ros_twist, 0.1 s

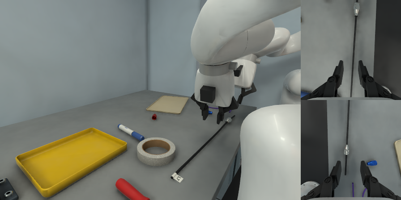R 251 -114 944, 9 38 -92, 99 7 13, 46. L 245 101 937, 8 -35 -93, -100 -8 -5, 36. Camera 69 588 1115, 64 -72 -26, -75 -66 0

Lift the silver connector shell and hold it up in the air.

right_twist: {linear: {x: -0.015, y: 0.055, z: -0.090}, angular: {x: 0.00, y: 0.17, z: -0.13}}
right_gripper: {position: 0.046}
left_twist: {linear: {x: -0.009, y: -0.029, z: -0.070}, angular: {x: 0.03, y: 0.03, z: -0.11}}
left_gripper: {position: 0.036}
